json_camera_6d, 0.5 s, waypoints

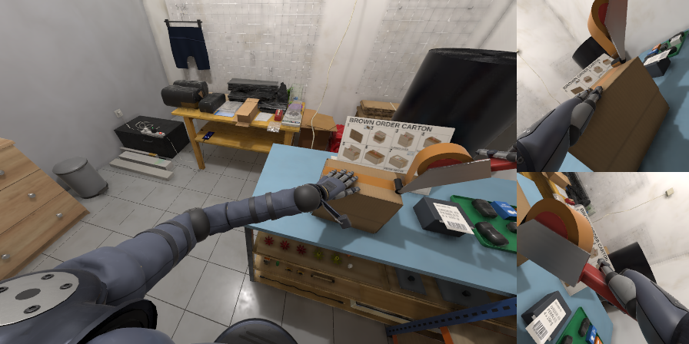R 645 0 437, 39 53 75, 0 -82 58, 0, tips 64 98 77, 21 41 78, 5 42 75, -12 40 69, -28 41 66. L 272 97 614, 34 48 81, -70 70 -12, 31, tips 55 -105 73, 26 -146 94, 4 -156 99, -18 -147 95, -40 -124 84. Base. Head 17 43. Camera 1397, 0 -73 -68
{"right": {"position": [0.645, 0.000, 0.437], "rotation": [-0.921, 0.223, 0.320, 0.003, -0.816, 0.578], "gripper": 0.000, "thumb": [0.064, 0.098, 0.077], "index": [0.021, 0.041, 0.078], "middle": [0.005, 0.042, 0.075], "ring": [-0.012, 0.040, 0.069], "little": [-0.028, 0.041, 0.066]}, "left": {"position": [0.272, 0.097, 0.614], "rotation": [0.631, 0.526, -0.571, -0.699, 0.704, -0.125], "gripper": 0.031, "thumb": [0.055, -0.105, 0.073], "index": [0.026, -0.146, 0.094], "middle": [0.004, -0.156, 0.099], "ring": [-0.018, -0.147, 0.095], "little": [-0.040, -0.124, 0.084]}, "base": [0.000, 0.000, 0.000], "head": [0.300, 0.749]}

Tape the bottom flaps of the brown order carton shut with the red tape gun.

{"right": {"position": [0.653, 0.003, 0.441], "rotation": [-0.915, 0.237, 0.328, 0.000, -0.811, 0.585], "gripper": 0.000, "thumb": [0.064, 0.095, 0.080], "index": [0.022, 0.041, 0.073], "middle": [0.005, 0.043, 0.070], "ring": [-0.012, 0.041, 0.065], "little": [-0.028, 0.042, 0.063]}, "left": {"position": [0.271, 0.105, 0.622], "rotation": [0.632, 0.525, -0.569, -0.711, 0.685, -0.157], "gripper": 0.030, "thumb": [0.056, -0.104, 0.075], "index": [0.027, -0.144, 0.096], "middle": [0.005, -0.153, 0.103], "ring": [-0.018, -0.144, 0.099], "little": [-0.040, -0.123, 0.085]}, "base": [0.000, 0.000, -0.001], "head": [0.298, 0.749]}
